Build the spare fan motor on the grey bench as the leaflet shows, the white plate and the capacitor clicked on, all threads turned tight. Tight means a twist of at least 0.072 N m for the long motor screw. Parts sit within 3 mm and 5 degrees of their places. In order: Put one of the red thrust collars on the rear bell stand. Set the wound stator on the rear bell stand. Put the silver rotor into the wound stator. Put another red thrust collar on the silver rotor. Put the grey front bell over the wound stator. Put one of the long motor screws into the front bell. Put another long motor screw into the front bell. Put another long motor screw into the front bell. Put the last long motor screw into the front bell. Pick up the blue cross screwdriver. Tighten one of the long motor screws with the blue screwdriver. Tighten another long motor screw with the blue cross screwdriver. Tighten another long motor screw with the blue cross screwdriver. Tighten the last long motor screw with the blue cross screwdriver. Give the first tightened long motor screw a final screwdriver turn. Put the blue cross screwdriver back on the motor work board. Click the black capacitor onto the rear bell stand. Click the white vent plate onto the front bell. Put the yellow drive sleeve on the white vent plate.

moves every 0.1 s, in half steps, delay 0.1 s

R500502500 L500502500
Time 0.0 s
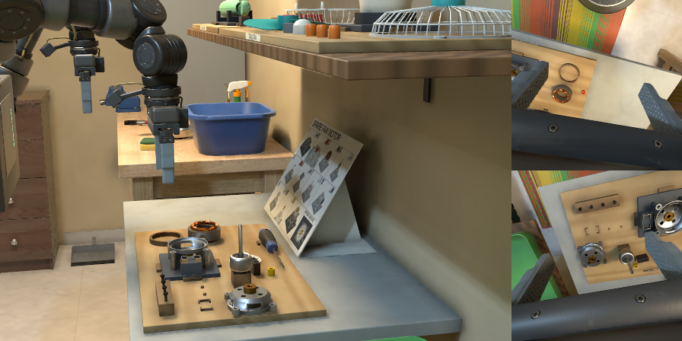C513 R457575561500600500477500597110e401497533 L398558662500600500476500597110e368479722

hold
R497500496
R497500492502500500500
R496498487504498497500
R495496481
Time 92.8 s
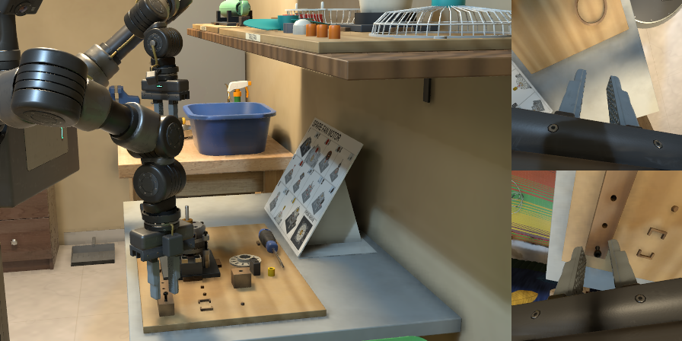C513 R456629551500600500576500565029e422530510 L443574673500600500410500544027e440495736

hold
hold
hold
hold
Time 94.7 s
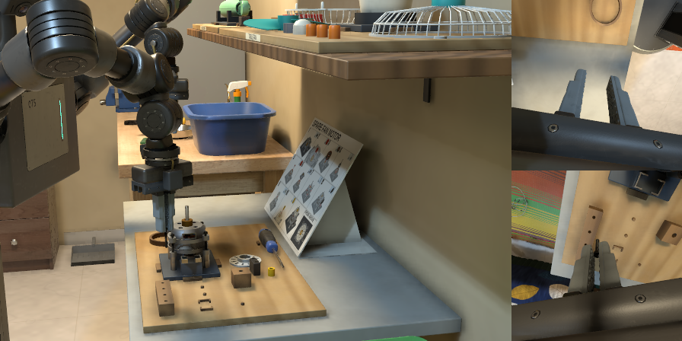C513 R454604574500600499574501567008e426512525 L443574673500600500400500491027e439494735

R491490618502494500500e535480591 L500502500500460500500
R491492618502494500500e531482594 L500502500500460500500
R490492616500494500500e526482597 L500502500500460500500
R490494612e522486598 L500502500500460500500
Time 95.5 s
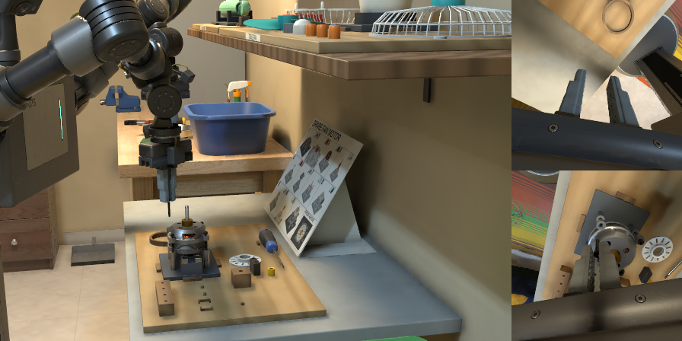C513 R450602616500600499569501572008e438509561 L443574674500600500419500441027e439494735

R500518502502500500500 L500502498500490500500
hold
hold
hold
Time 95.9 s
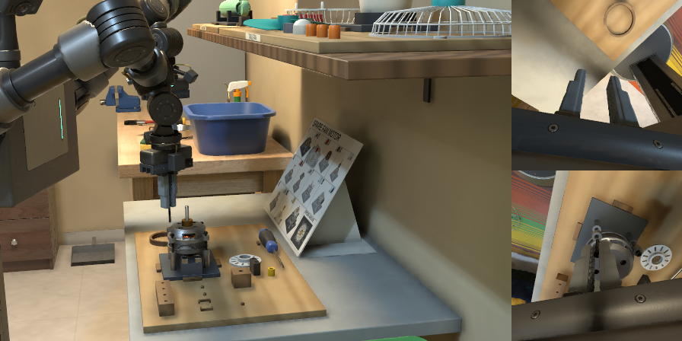C513 R450606618500600500569500572008e440511563 L443574673500600500425500434027e439494735

R500504498
R500508498500498502500
R500512498499498504500
R500514500
R500514500
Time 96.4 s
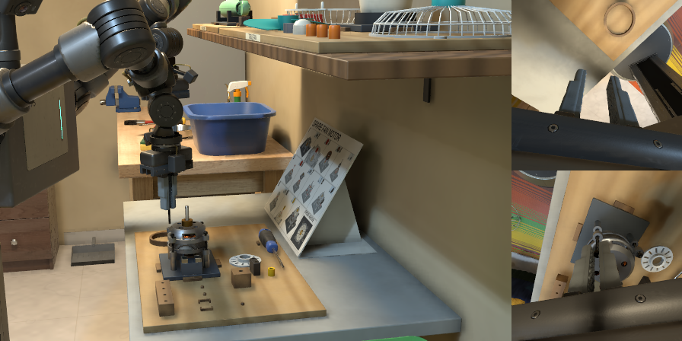C513 R450607618499600500569501573008e440512563 L443574673500600500425500434027e439494735

R500514500
R500514500
R500514500
R500514500
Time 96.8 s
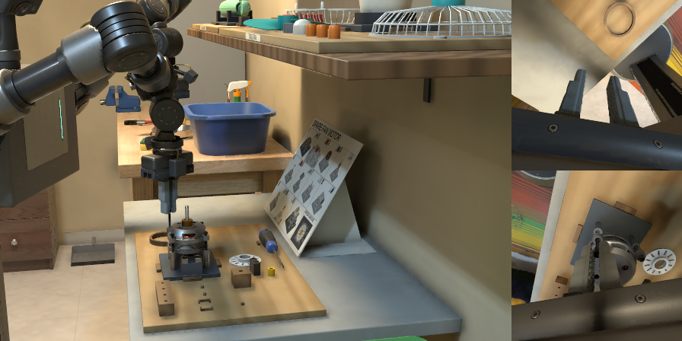C513 R450609618498600499569502573008e441514563 L443574673500600500425500434027e439494735

R500514500
R500512500
R500512500
R500514498
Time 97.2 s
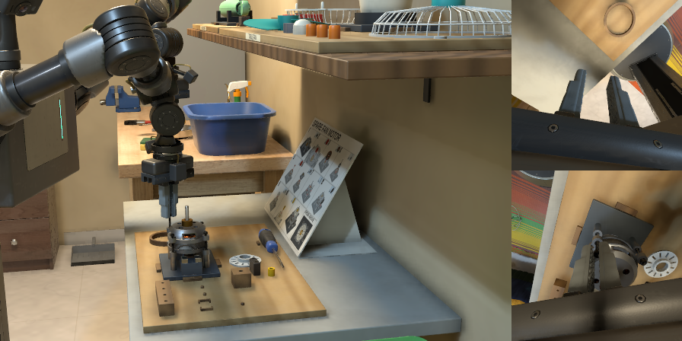C513 R450612618498600499569502573008e442516564 L443574673500600500425500434027e439494735

R500514498
R500514500
R500514500
R500514500
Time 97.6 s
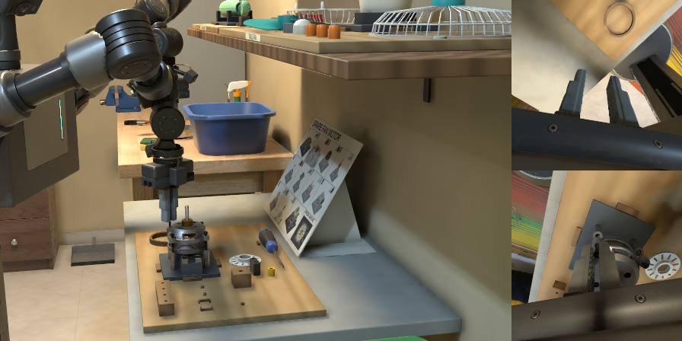C513 R450614617498600499569502573008e443517564 L443574673500600500425500434027e439494735

R500512500
R500512500
R500514500
R500512500
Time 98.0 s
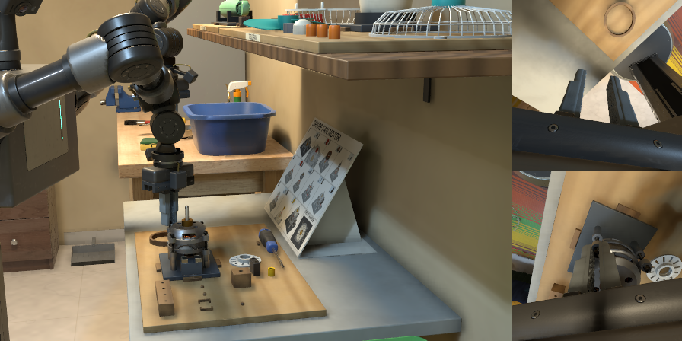C513 R450616618498600499569502573008e443519564 L443574673500600500425500434027e439494735

hold
hold
R500502500502500500510
hold
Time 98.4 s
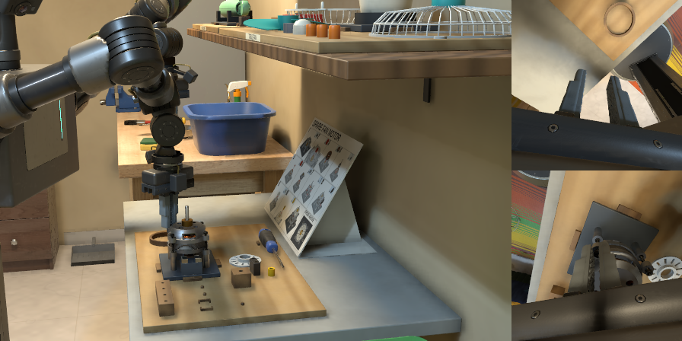C513 R450617618498600499569502573008e444520564 L443574673500600500425500434027e439494735

hold
hold
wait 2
R500488500 L498502500500494500500
R502470500 L500502500500486500500
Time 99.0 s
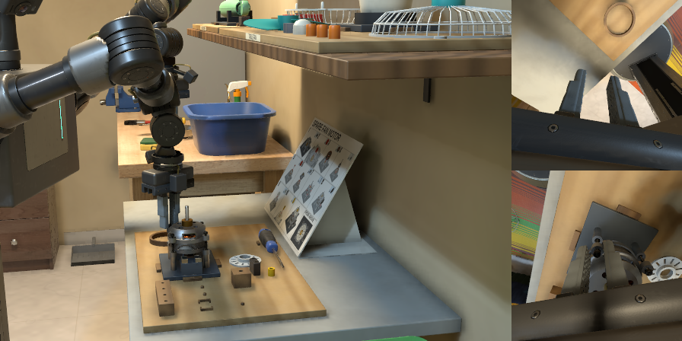C513 R450617618498600500569501573018e444520564 L443574673500600500425500434027e439494735

R509446503500504498500 L500502500500474500500
R520434509500508498520 L498502500500466500500
R546450520499514496500 L498502500500460500500
R574482529501522494500 L500502500502458500500e491488497
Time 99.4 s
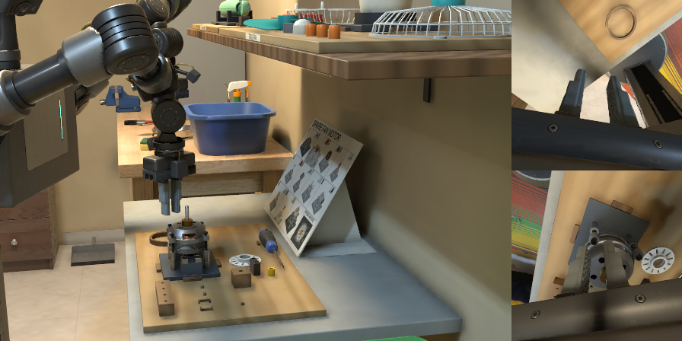C513 R452608618499600500570500571023e441514563 L443574673500600500436500423027e439494736

R597516533501530492500 L502504500502456500500
R608536534502534489500 L502504500500458500500
R612548533504534489500 L500502500500458500500
R611552531504534489500 L500502500500460500500
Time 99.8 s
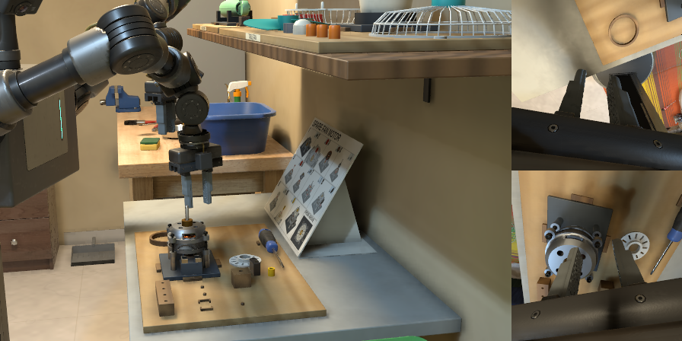C513 R469608624504600501582497557038e443516571 L443574673500600500461500408027e439494735

R611556529504534487500 L500502500500468500500
R610558527506536487500 L500502498500478500500
R606556526506534487500 L500502500500488500500
R600552525506530489500
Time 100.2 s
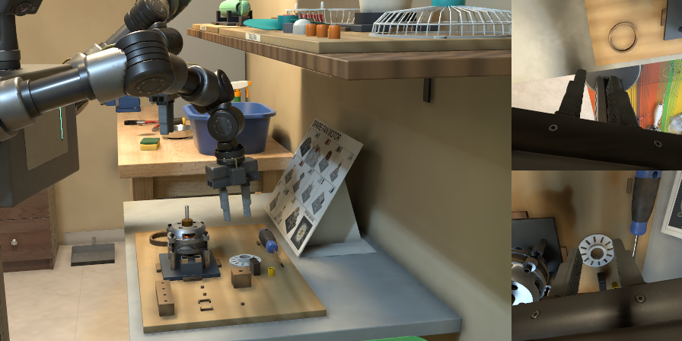C513 R490618630511599502593489536038e447529583 L443574673500600500483500402027e439494735

R577540521504524491500
R551528515503516493500
R526514508
R511508502
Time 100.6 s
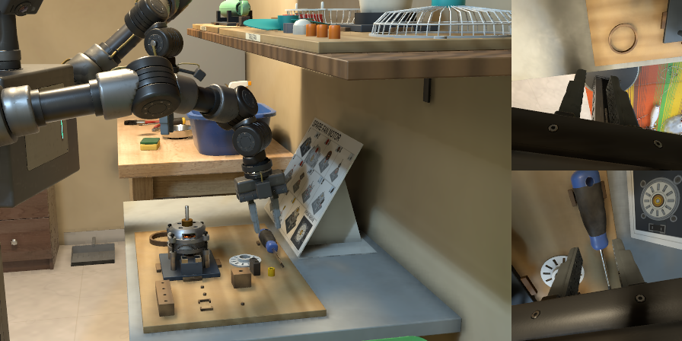C513 R506625635516599503597484520038e447540596 L444574674500600500485500401027e439494735

hold
hold
hold
hold
R500510500
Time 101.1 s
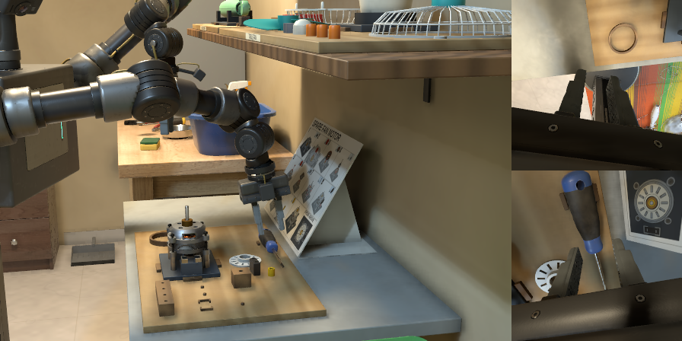C513 R507626635517599503597483519038e447542597 L443574673500600500484500401027e439494735

R500522498
R500540498502502500500
R502550500
R502546500
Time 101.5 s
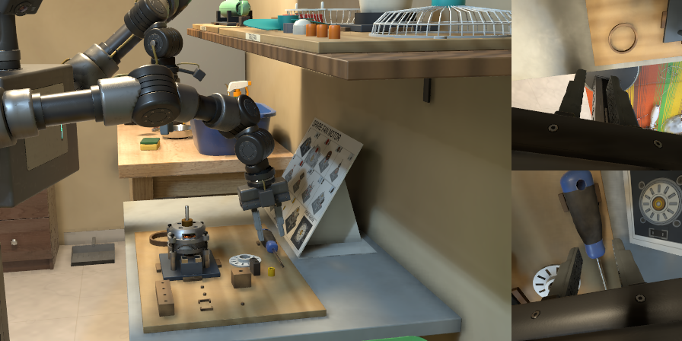C513 R507631635517599503597483518038e447544597 L443574673500600500484500401027e439494735

R500534502
hold
R498508500
hold
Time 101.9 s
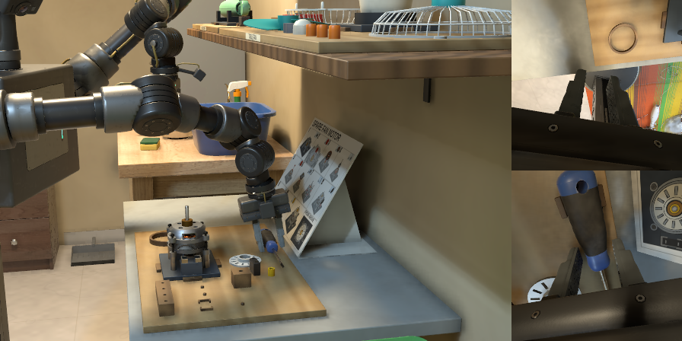C513 R507636635517599503597483518038e448549597 L443574673500600500484500401027e439494735

R500502500500500500462
hold
hold
hold
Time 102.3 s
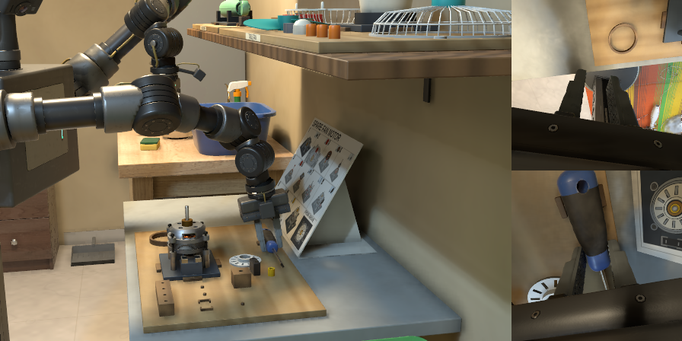C513 R507636635517599503597483518027e448549597 L443574673500600500484500401027e439494735

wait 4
R500484498
R500462498
R491432494504498501500
R474414490509498504500
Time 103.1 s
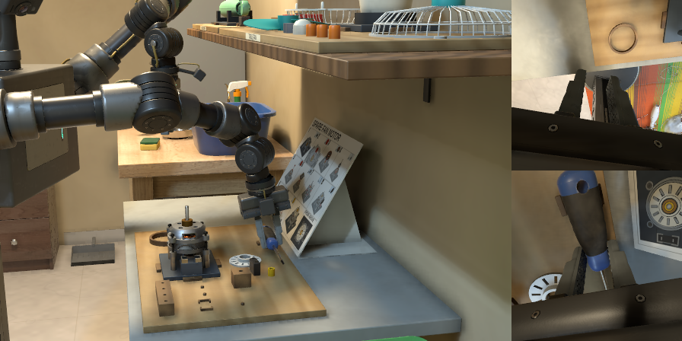C513 R507633635517598503597483518027e448546597 L444574673500600500484500401027e439494735

R451412476520496509500
R427424466531492513500
R413432459537490516500
R407432456540490517500
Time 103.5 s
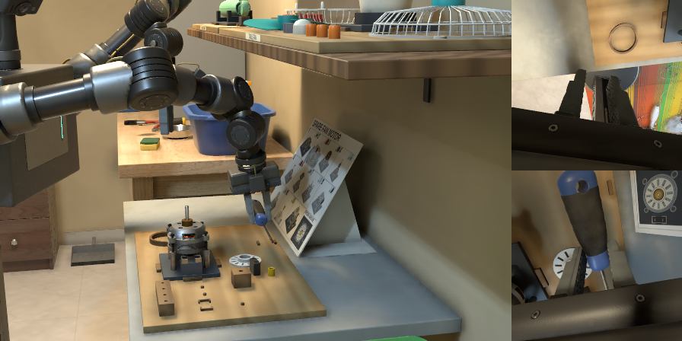C513 R499617631513598515597485519027e448533577 L443574674500600500484500401027e439494735

R405432456540490517500
R403432458540490517500 L498502498500498498528
R403434458540490517500 L495498485497494496500
R403434456542490517500 L492492465493490497500
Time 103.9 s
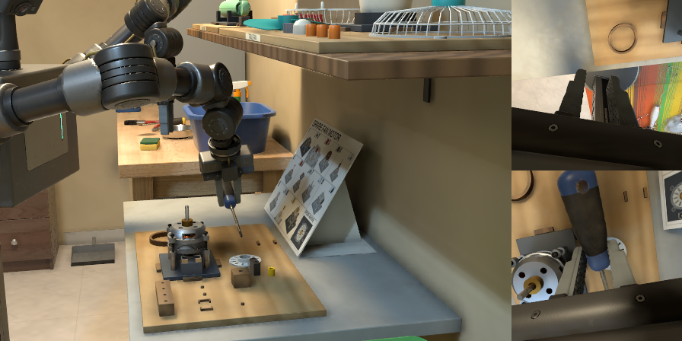C513 R481604623501591540597489522027e443530545 L443574673500600500485500401027e439494735

R405436456541490515500 L486484435487482494500e493480473
R405438458541490515500e428526379 L482478410481472493500e493474461
R401448467541490515500e428536391 L477474394476466492500e495472448
R398462476543490515500e427550401 L476474390475466494500e496476444
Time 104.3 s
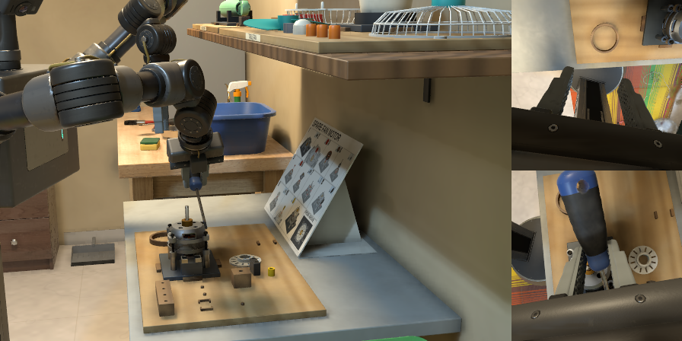C513 R463591615490577563596492525027e431535519 L441571662504600493496493400055e439491730

R399474481543490513500 L476474390475466494500
R404480485541492513500 L478472390473466497500
R423486489532494510500 L478472390473468497500
R446490493521496506500 L479474392471468499500
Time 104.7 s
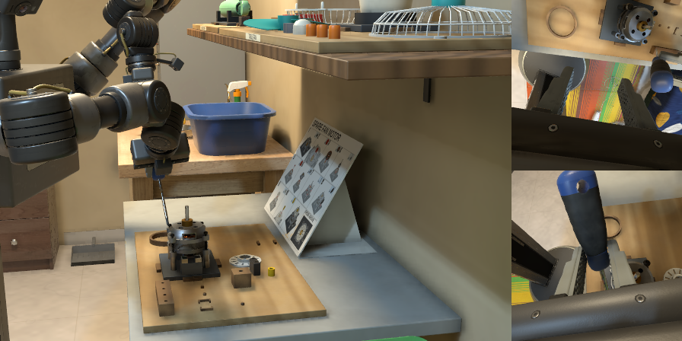C513 R444584610481556581596492528027e418546502 L437565640512597478519476405055e439487717

R473496497511498504500 L480484400474472501500e488482435
L486498413478476500500
L498526431486484500500
L507552448492492499500
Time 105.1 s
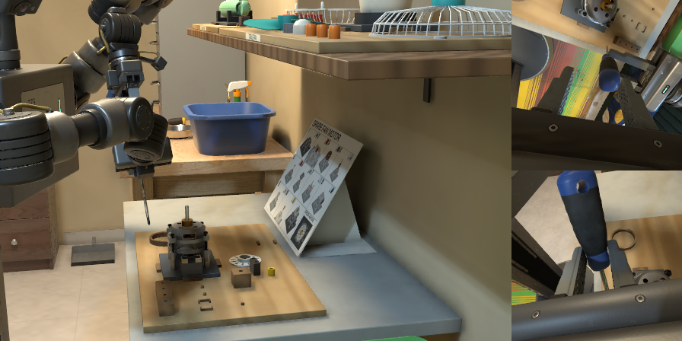C513 R437582609478547585595493529027e412550497 L433562620518592465537461416055e438484703

L516570463496498501500
R500502502 L517572471
L513560479
L507542484
